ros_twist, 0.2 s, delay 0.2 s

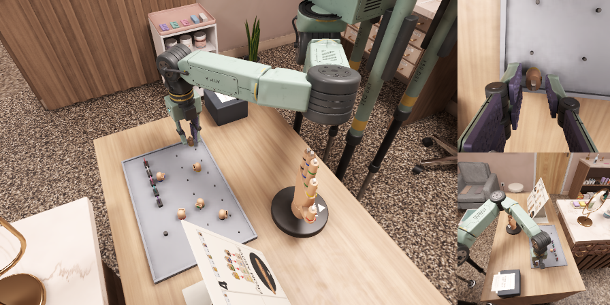R 639 -27 44, 0 0 -100, 100 5 0, 25. Base. Camera 815 594 658, -30 -61 -74, -88 47 -3

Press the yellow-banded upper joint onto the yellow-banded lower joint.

twist: {linear: {x: 0.000, y: 0.001, z: -0.002}, angular: {x: 0.00, y: 0.00, z: 0.00}}
gripper: {position: 0.025}
cmd_vel: {linear: {x: 0.000, y: 0.000}, angular: {z: 0.00}}
